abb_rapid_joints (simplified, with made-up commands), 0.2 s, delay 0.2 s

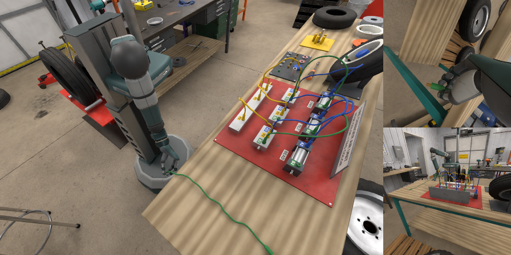R joints 34 64 133 -61 -91, 372 -253 805, 12 -81 -58, 78 43 -45, 4, tips 14 35 124, 25 57 126, 6 52 125. Torso joints 739. Base. Camera 714 -446 1570, -39 49 -78, 84 53 -8
MoveAbsJ [34.1,64.2,133.2,-60.7,-90.8], v10, fine, tool0;
g_MoveTo 4.0;
Set_thumb [14.0,35.5,124.1];
Set_index [24.9,56.8,126.1];
Set_middle [6.0,52.1,124.7];
Set_torso [738.8];
Set_base [0.0,0.0,0.0];

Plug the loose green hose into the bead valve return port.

g_MoveTo 2.2;
Set_thumb [15.5,35.9,123.7];
Set_index [24.3,58.7,125.5];
Set_middle [6.3,58.6,125.1];
Set_base [0.1,0.0,0.0];
